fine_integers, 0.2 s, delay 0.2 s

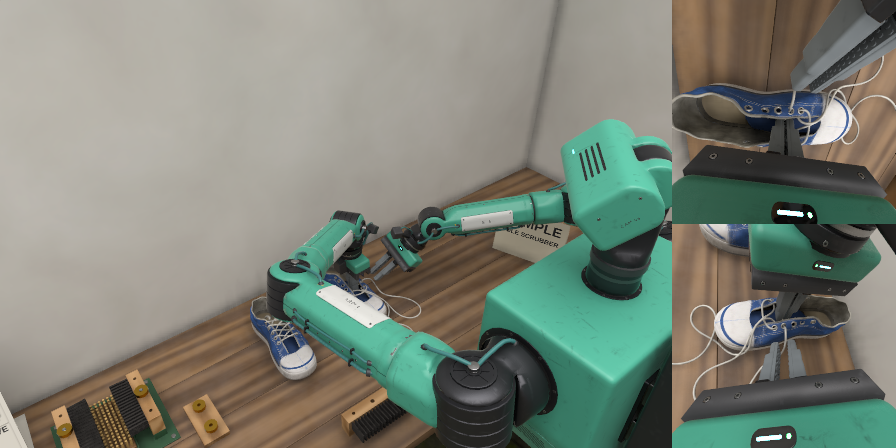R 668 -69 82, 32 63 -71, 92 -2 39, 12. L 684 -1 64, -1 -6 -100, -100 2 0, 2. Base. Camera -200 650 1073, 67 -46 -59, -58 -81 -3
66802,-6943,8234,-18121,-20491,-10926,1211,68395,-56,6353,21683,-22048,643,174,0,0,0

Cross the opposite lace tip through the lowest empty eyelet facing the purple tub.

69051,-10329,9378,-16885,-17994,-10043,1511,69426,435,6491,22615,-22987,-1456,0,3,2,-3
